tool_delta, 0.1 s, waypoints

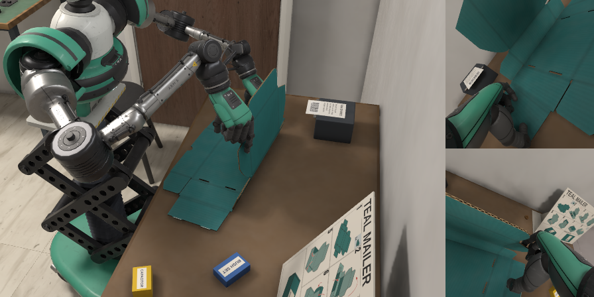R 9 672 876, -16 98 12, 76 20 -61, 50, tips 14 4 124, 15 93 127, 6 44 74, -10 40 66, -21 39 60. L 91 860 1223, 0 100 0, -66 0 75, 32, tips 15 -14 108, 16 -79 108, 6 -43 74, -10 -41 66, -21 -39 60. Base. Camera 861, -1 63 78, 100 2 0

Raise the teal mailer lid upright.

R484442515507497498501t501498500i500497500m499500500r500501500l500500500 L500501512500501501501t500500501i499499503m500500500r500500500l500500499 B500500501
